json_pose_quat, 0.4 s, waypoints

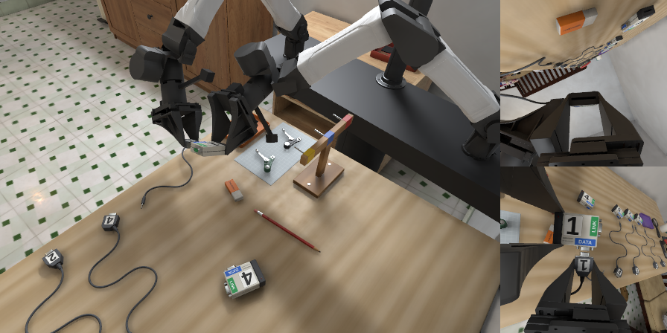R 577 -146 123, 40 64 -66, 89 -12 43, 30. L 532 -86 119, 97 13 -21, -6 94 34, 49. Camera 835 342 636, -45 -49 -75, -74 67 0
{"right": {"position": [0.577, -0.146, 0.123], "rotation": [0.082, -0.628, -0.659, -0.405], "gripper": 0.030}, "left": {"position": [0.532, -0.086, 0.119], "rotation": [0.610, 0.084, 0.773, 0.152], "gripper": 0.049}}

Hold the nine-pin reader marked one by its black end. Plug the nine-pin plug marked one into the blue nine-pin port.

{"right": {"position": [0.577, -0.143, 0.125], "rotation": [0.084, -0.630, -0.657, -0.405], "gripper": 0.025}, "left": {"position": [0.533, -0.084, 0.119], "rotation": [0.610, 0.082, 0.773, 0.155], "gripper": 0.045}}
